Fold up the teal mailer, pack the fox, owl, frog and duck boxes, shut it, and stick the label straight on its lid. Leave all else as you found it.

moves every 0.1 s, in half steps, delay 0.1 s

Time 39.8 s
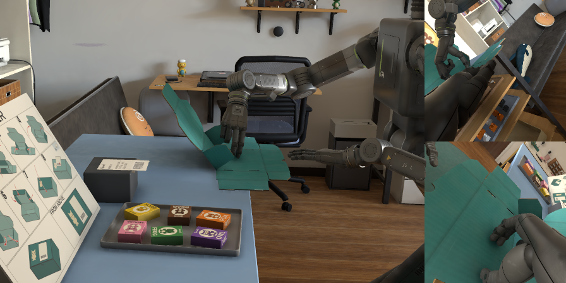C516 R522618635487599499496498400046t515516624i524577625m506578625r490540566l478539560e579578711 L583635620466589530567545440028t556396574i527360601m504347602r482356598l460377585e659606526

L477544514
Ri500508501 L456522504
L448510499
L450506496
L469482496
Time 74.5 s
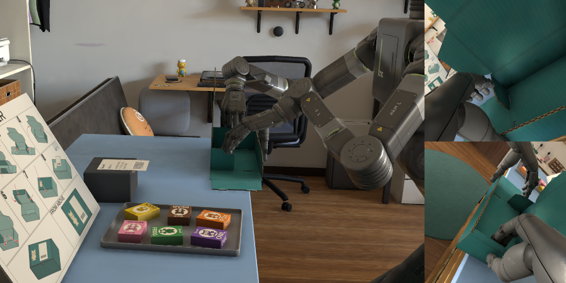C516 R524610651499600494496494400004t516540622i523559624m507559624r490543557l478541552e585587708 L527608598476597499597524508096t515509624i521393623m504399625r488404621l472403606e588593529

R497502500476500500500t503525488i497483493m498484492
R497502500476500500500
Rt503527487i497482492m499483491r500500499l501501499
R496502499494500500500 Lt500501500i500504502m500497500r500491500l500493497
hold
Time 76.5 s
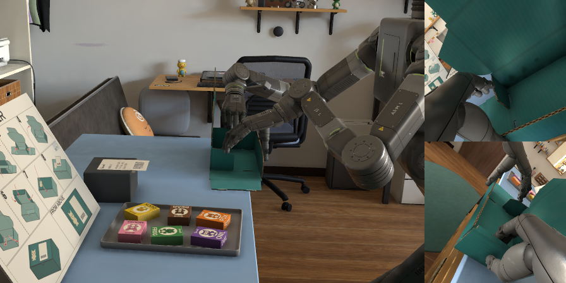C516 R524612651496598482498482402005t515538623i523557625m506558624r490543555l478542551e589591709 L527608598476597499597524508096t515511624i521394624m504396625r488395622l472397603e588592529

Ri499497499 Li500512504
hold
Rm500497499 Li500513504
R500544500 Lt500505497i500503501m500494498r500495498l500496497
R501536499508502491500 L499510499t500512493i500499498m500489495r500489495l500491493
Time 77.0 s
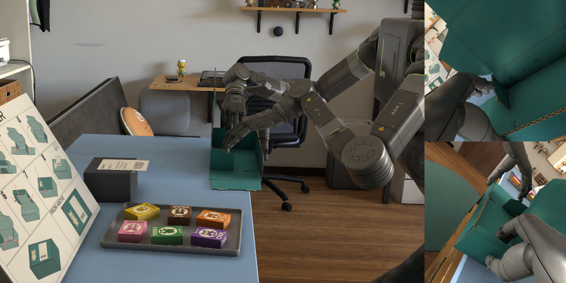C516 R523612651495598482498482402005t516537623i523557625m507558624r490543555l478542551e589591709 L527608598475597499597525509096t515511623i521396625m504396625r488395621l472397603e588592529

R501530496512504489500 L500508497t500512493i500497496
R501522496514504491500 L499502499t500506497i500498496
R502516494512504492500t501507498i500498499m499498499 L500490497t502501500i500498497l500499500
R502510494509502492500t500502500i500499500m500499500 L504468498t501499501i499497498
R502506494509500492500t500499500i500501500m500501500 L507448498t501500500i500496499l499500500
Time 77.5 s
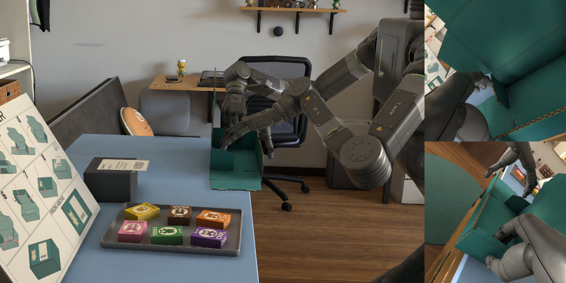C516 R524612651497599490495489401006t515537623i523557624m506558624r490543555l478542551e588590709 L528607598478598498597522508096t516521618i521390619m504385621r488384617l472388596e588592529

R501502496508500494500t501499500i500502500 L508440497t499500500i500496500
R500496497507500495500t501499500i500503500m500502500 L508446494500504500500l500499499
R500492497507500498500t501498500i500502500m500502500 L509468484500518497500
R500490497506500500500t500493500i500507500m500507500r500499502l500499501 L508486473497530495500e508476454
R498494496t500490500i500510500m500510500r500499504l501497503 L508498467498536493500e518472441
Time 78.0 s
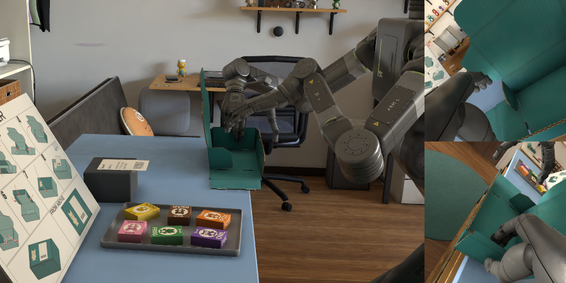C516 R524611651500600496495496400015t515532624i523562625m507562624r490543556l478542551e586588708 L530595597479598500598521501096t516521618i521385619m504385621r488384617l472387596e584589529

R499496499503500500500t500491500i500510500m500510501l500499504 L509498468500536494500
R497500500i500507500m500507501r500499506l500499503 L509498468500536494500
Rt500499500i500504500m499504501l500501504 L508498470497536495500
Rt500501500i500499500r500499504l501499504 L508498470498536493500
Ri500497500m499500500r500499503l501499504 L508498470498536493500
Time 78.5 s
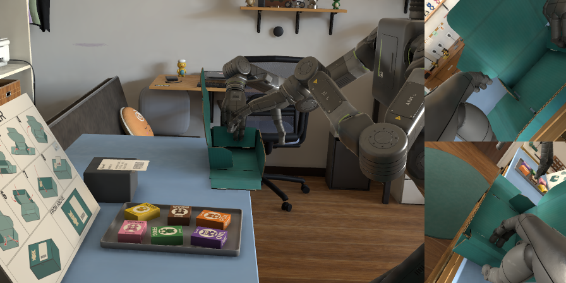C516 R524610651500600497495497400037t515522624i523574625m506574625r490541563l478540556e585588708 L533594589484599503594516469096t516521618i521385619m504385621r488384617l472387596e591581513

Ri500496500m500498500r500500502 L509498468500536494500
Rm500497500r500500501 L509498468500538494500
Ri501497500m501496500 L508496470498536493500
L508496470498536493500
Rt500499501i500500501m500499500 L508496470498536493500
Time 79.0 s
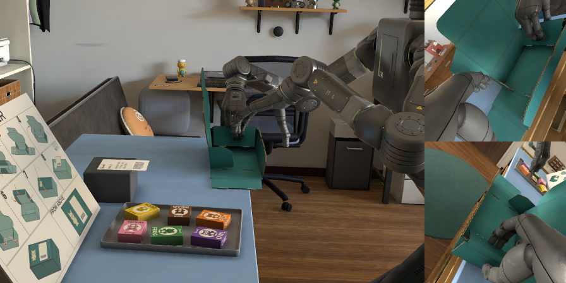C516 R524610651500600497495497400032t515523624i524570625m506571625r490540566l479539559e585588708 L536592582491599505580510441096t516521618i521385619m504385621r488384617l472387596e598573501

Rt500504499i499499500m500498499 L507498471498532496500
Rt500507499i499498500m500497499r500500497l500501498 L503500481500520497500
Rt500508499i500496499m500496499l501500497
Rt500506499r500500497l501500497
Rt500503500r500500497l501500498
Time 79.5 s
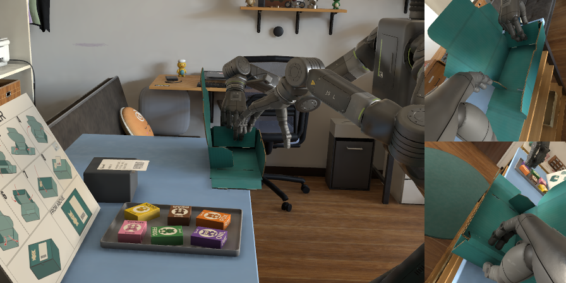C516 R524610651500600497495497400026t515527624i524568625m506569625r490540563l479539557e585588708 L538592578495600506568508427096t516521618i521385619m504385621r488384617l472387596e601568497

Rt500501500l500501498
Rr500501498
Rt500502500 Lt499498501i501503502m501501501r500511503l500503502
Lt499495503i502506504m501504502r500546499l501523511
Rm500498500 Lt500492504i502509505m502507504r501568476l505559502
Rt500503499 Lt500493504m502507504r502558450l507568474
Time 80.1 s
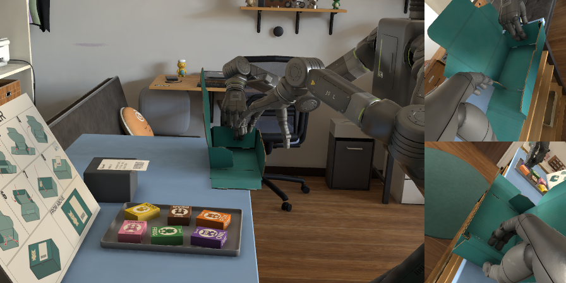C516 R524610651500600497495497400026t515527624i524567625m506568625r490541560l479540555e585588708 L538592578495600506568508427096t515519619i522388621m505386621r488402620l472394600e601568497

Lr502528453l504544456
Ri500498500 Li500501500r501507478l502514463
Lm500501500r501501496l500501484
Lr500500497l501500495
Ll501500498
